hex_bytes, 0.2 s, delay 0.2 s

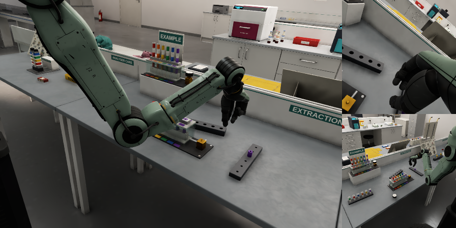R 246 433 824, 0 100 2, 60 -2 80, 24, tips 19 35 149, 31 78 150, 8 78 150, -13 48 80. Base. Camera 587, 2 45 89, 100 -5 0

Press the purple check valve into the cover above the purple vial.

64985B8FB80F7F37F7CAB800800800800800800800800800800800800800800800
